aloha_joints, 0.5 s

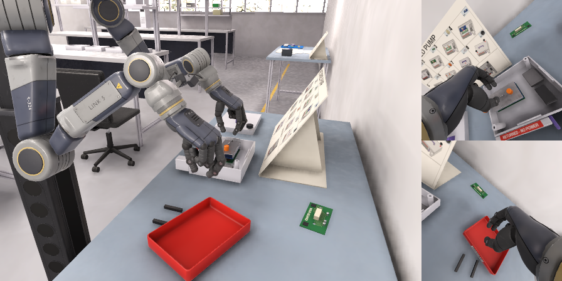R joints 58 14 -55 117 3 -89 16, 449 -264 136, 0 0 -100, 97 -26 0, 22, tips 15 28 124, 24 65 125, 7 65 125, -10 40 66, -21 39 60. L joints 29 34 -69 98 13 -76 32, 505 44 105, 3 0 -100, -97 26 -3, 24, tips 15 -27 124, 24 -66 126, 6 -66 125, -10 -40 66, -21 -40 59. Torso joints 680. Base. Camera 501 -794 447, -6 91 -42, 100 7 1
[0.499, 0.599, -1.201, 1.714, 0.224, -1.326, 0.564, 0.26, 0.015, -0.027, 0.124, 0.024, -0.066, 0.126, 0.006, -0.066, 0.125, -0.010, -0.040, 0.066, -0.021, -0.040, 0.059, 1.020, 0.251, -0.968, 2.050, 0.051, -1.562, 0.282, 0.23, 0.015, 0.028, 0.124, 0.024, 0.065, 0.125, 0.007, 0.065, 0.125, -0.010, 0.040, 0.066, -0.021, 0.039, 0.060, 0.680, 0.000, 0.000, 0.000]

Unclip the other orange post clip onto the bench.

[0.412, 0.582, -1.205, 1.671, 0.165, -1.308, 0.639, 0.25, 0.015, -0.027, 0.124, 0.024, -0.067, 0.125, 0.007, -0.067, 0.125, -0.010, -0.040, 0.066, -0.021, -0.040, 0.059, 1.017, 0.255, -0.968, 2.050, 0.053, -1.564, 0.286, 0.23, 0.015, 0.027, 0.124, 0.024, 0.065, 0.126, 0.007, 0.065, 0.125, -0.010, 0.040, 0.065, -0.021, 0.039, 0.060, 0.680, 0.000, 0.000, 0.000]
